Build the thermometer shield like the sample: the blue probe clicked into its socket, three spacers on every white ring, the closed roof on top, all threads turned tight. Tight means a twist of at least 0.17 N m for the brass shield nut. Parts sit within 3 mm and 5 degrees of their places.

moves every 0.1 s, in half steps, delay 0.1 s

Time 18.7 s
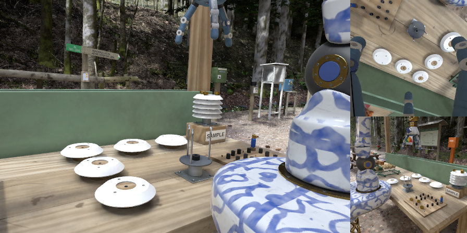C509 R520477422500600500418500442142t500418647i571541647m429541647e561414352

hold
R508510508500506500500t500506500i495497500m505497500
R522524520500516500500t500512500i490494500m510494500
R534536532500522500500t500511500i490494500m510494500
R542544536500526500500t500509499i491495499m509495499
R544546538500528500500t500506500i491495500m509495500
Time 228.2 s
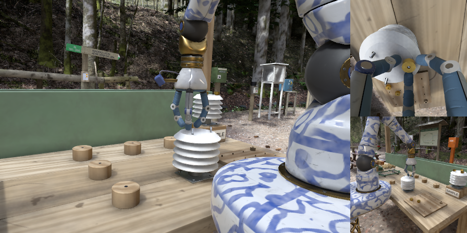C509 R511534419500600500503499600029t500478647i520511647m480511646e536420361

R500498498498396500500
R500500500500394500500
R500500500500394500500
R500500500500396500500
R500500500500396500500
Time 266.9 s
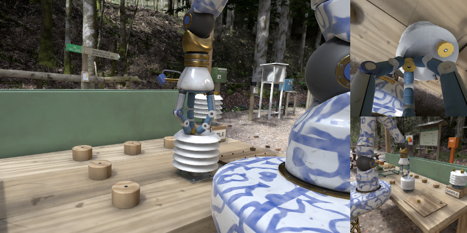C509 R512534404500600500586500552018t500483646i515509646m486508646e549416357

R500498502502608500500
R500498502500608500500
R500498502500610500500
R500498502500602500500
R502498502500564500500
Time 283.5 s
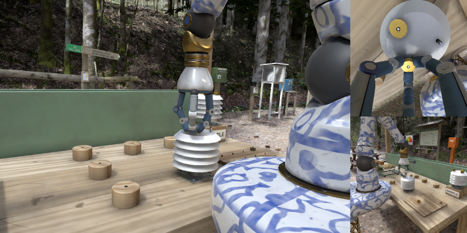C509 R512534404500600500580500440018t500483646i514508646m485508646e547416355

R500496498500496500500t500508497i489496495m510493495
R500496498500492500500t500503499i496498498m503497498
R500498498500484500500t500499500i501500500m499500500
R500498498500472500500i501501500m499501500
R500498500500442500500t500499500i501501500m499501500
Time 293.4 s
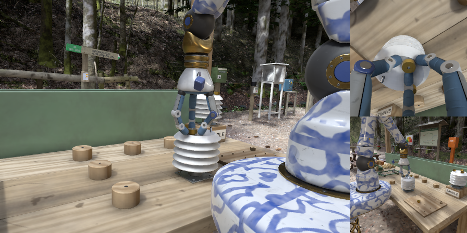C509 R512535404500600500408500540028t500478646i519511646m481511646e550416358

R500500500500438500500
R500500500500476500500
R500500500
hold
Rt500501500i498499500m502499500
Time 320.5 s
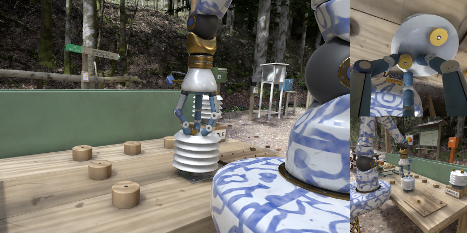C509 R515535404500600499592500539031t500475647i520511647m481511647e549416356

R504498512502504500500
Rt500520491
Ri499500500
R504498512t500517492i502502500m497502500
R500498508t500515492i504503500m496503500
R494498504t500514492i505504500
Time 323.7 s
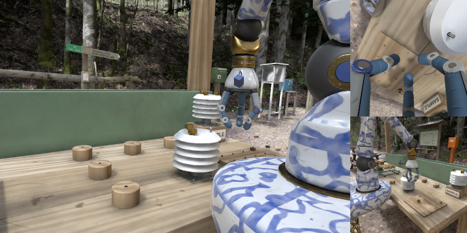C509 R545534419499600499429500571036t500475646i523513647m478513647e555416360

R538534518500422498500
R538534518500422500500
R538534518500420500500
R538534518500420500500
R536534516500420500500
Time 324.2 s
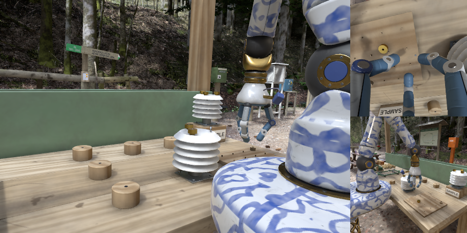C509 R555543424500600499400500504036t500475646i523513647m478513647e550419370

R536534516502420500500
R536534518502420500500
R536532518500422498500
R536532516500426498500
R528526512502438500500
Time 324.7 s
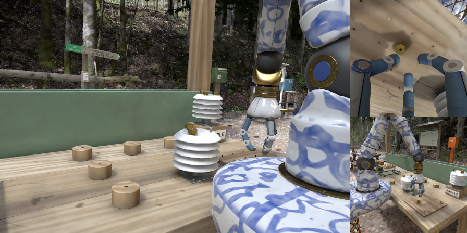C509 R565553429500600499424500435036t500475646i523513647m478513647e554423383

R520518508502456500500e530508520
R510508504500476500500
R504502502
hold
hold
hold
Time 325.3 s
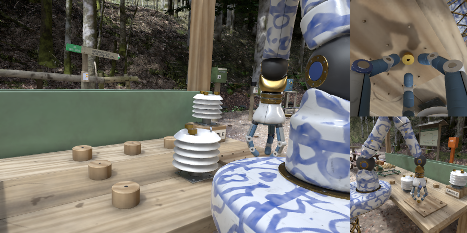C509 R569556430500600500445500416036t500475646i523513647m478513647e559425388

R500502500500506500500
R500504500500512500500
R500508502500518500500e508504506
R500514502500520500500
R502520502
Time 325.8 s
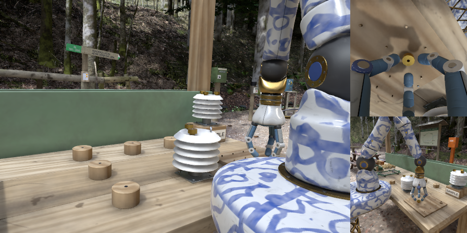C509 R569558431500600500437500423036t500475646i523513647m478513647e560426389

R500522500500504500500
R500516498
hold
hold
hold
hold
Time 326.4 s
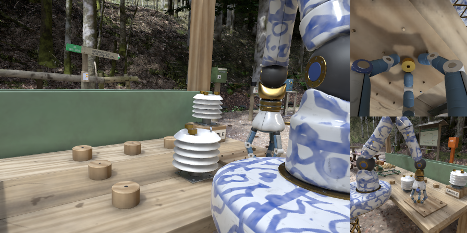C509 R569561430500600500434500425036t500475646i523513647m478513647e560428392

Rt500502500i498499500m502499500
Rt500504500i496498500m504498500
Rt500505500i496498500m504498500
Rt500504500i496498500m504498500
Rt500504500i496497500m504498500
Rt500504500i496497500m504497500
Rt500504500i496497500m504497500
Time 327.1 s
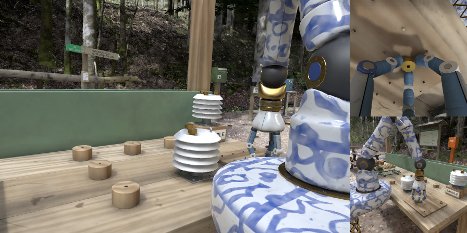C509 R569561430500600500434500425023t500481646i517510647m483510647e561428392

Rt500499500i495498500m505497500
Rt500503499i496498498m504497498
Rt500507497i491495495m509495495
Rt500512494i488493492m514492491
Rm514491492
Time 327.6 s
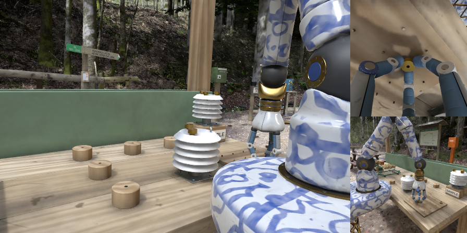C509 R569561430500600500434500425019t500482647i514508646m485509647e561428392

R500496500
R496476498500498500500t500510496i490492494
R486452494502494500500
R464440486500482500500
R444434479500472500500
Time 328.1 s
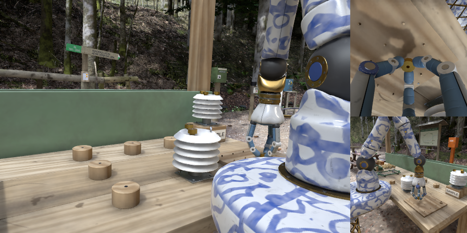C509 R567554430500600501437500422018t500483646i514508646m486509646e560425387

R434434475500466500500
R432436473498464500500
R432438473498466500500
R430440473498466500500
R428442471498466502500t500511495m512491493
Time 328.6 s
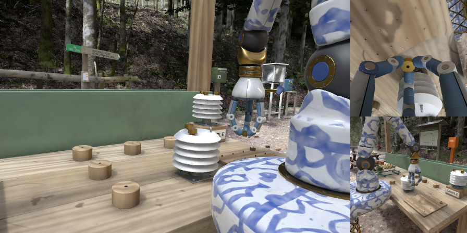C509 R549537422501600500464501407018t500483646i514508646m486509646e558417367

R428446471498466502500
R424458469500466502500
R422472471500466502500
R436484475498474500500
R456490482498482500500i490492495m512490493
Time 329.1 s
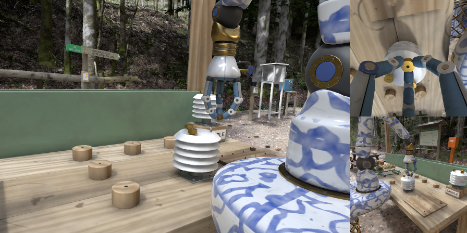C509 R529526414501600501495501400018t500483646i514508646m486509646e559415356

R476496492
hold
R500500500
R500498500500500502500
hold
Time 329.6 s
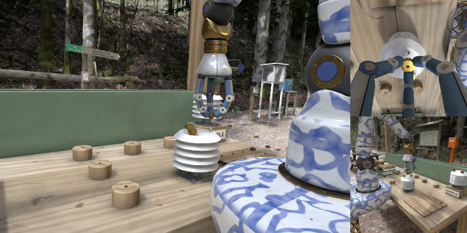C509 R524525413500600500501500400018t500482646i514508646m486508646e558415356

R500500500
hold
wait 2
R504514500
R506528500
R504526500
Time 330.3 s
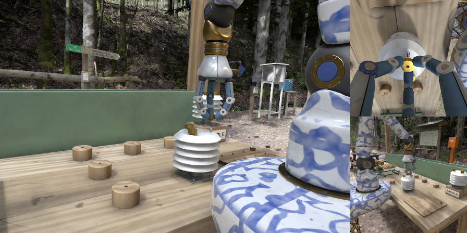C509 R525527412500600500501500400018t500482646i514508646m486508646e558415356

R502520500
R500516500i491492495m511490493
R500514500
R500508500
R500502500
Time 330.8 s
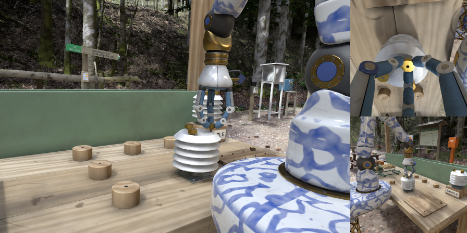C509 R525532412500600500501500400018t500482646i514508646m485508646e556416360

hold
hold
R500506500
R500510500
R500506500500502500500
R502502500500512500500
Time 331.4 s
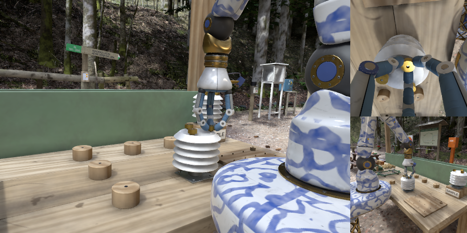C509 R525533412500600500501500400018t500483646i514508646m485508646e555416361

R502502500500548500500
R500502500500586500500
R500502500498602500500
R502502500498606500500
R502502500500606500500
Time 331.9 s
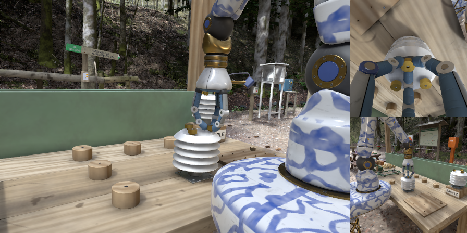C509 R525533412500600500441500419018t500483646i514507646m485508646e555416361

R502502500500604500500
R502502500498604500500
R504502500498606500500
R504502500500606500500
R504500498500604500500t500512494i492492495m510488493
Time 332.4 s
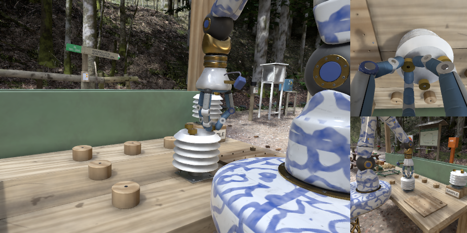C509 R525534413500600500400500505018t500483646i514508646m486509646e555416361

R504500498500606500500
R502502498498606500500
R502502498498604500500t500510495
R504500498500604500500
R504500498500604500500
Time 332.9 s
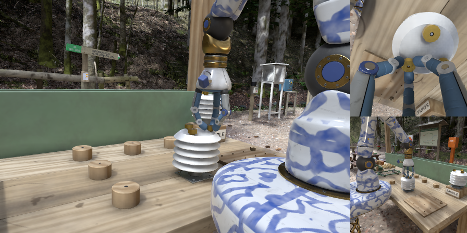C509 R525534413500600500449500586018t500483646i515508646m486509646e554416361

R502502498500606500500
R502500498500606500500
R502500498500606500500
R502500498500606500500
R502500498500606500500
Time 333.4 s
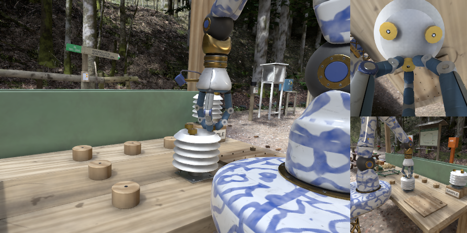C509 R525534413500600500544500590018t500483646i515507646m486509646e554416360

R500500498500604500500
R500500498500604502500i490494495m509488493
R500500498500604502500
R500500498500604500500
R500500498500604500500
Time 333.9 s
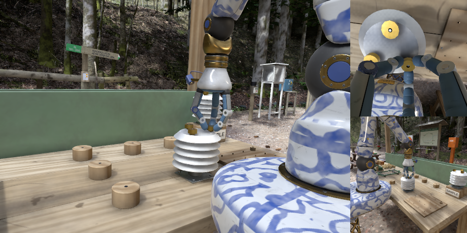C509 R525534413500600500599500512018t500482646i515507646m486508646e553416360

R500500500500604500500
R500500500500604500500
R500500500500596500500
R500500500500560500500
hold
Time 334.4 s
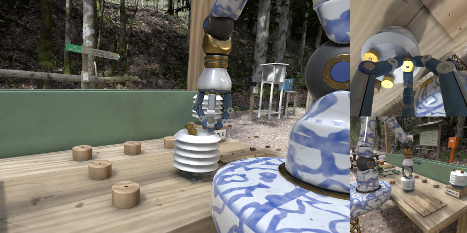C509 R525534412500600500570500428018t500482646i515507646m485507646e553416359

R500500500500504500500
hold
hold
R500500500500496500500t500509496i493495496m507492495
R500500500500492500500t500503499i498498499m502497499
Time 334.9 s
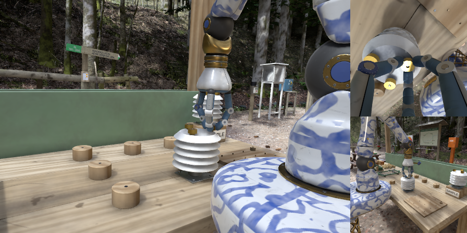C509 R525534412500600500567500426018t500482646i515507646m485507646e553416359

R500500500500484500500t500499500i501500500m499500500
R500500500500472500500t500499500i501500500m499501500
R498500500500440500500t500498500i502500500m499501500
R498500500500408500500t500498500i502501500m498501500
R498500502500396500500t500498500i502501500m498501500
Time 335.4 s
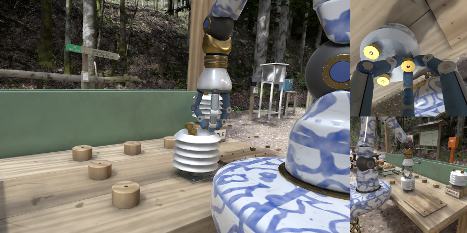C509 R525534413500600500589500454023t500480647i517509647m484508647e553416359

R498500502500392500500t500499500
R500500500500394498500i502501500m498502500
R500500500500392498500
R500500500500392500500i501501500
R500500500498394500500
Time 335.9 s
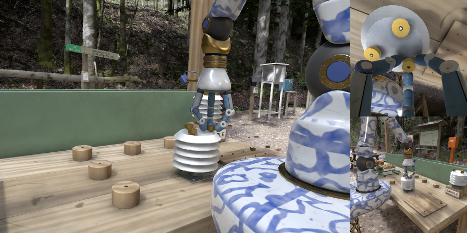C509 R525534413500600500586499552028t500478647i519510647m481510647e553416360

R502500500500394500500t500499500i500501500
R500500500500392500500
R500498500500392500500
R500500500500394500500
R500500500500394500500
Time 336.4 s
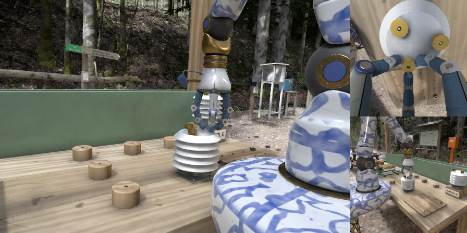C509 R525534413500600500501500600029t500477647i519511647m481511647e554416360

R500500500500392500500
R500500500500392500500
R500500500500392498500
R500500500500394498500
R500498500500394500500
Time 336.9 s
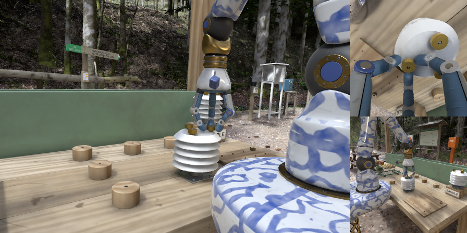C509 R525534413500600500415500553029t500477647i519511647m481511647e554416361

R500498500500392500500
R500500500500392500500
R500500500500394500500
R500500500500392500500
R500500500500392500500
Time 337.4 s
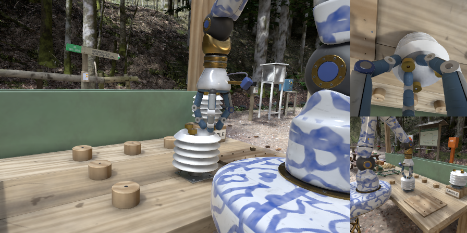C509 R525534413500600500415500447029t500477647i519511647m481511647e555416361

R500500500500394500500
R500500500500392500500
R500500500502392500500
R500500500502394500500
R500498500500402500500
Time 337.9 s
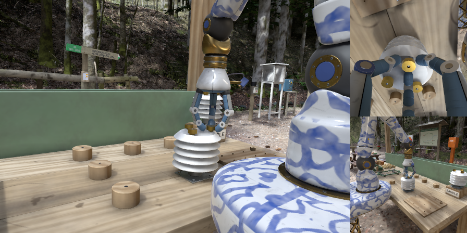C509 R525534413500600500490500400029t500477647i519511647m481511647e555416362

R500498500500438500500
R500500500500478500500
hold
hold
Rt500503500i498499500m503499500
Rt500505500i496497500m504498500
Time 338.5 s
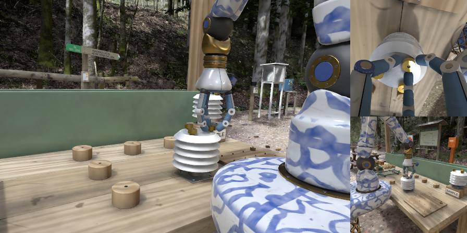C509 R525534413500600500528500404029t500477647i519511647m481511647e556416362

Rt500505500m504498500
Rt500505500i495497500m504498500
Rt500499500i499500500m504498500
Rt500499500m505497500
Rt500505498i494497497m504498498
Rt500509497i489494495m508495495
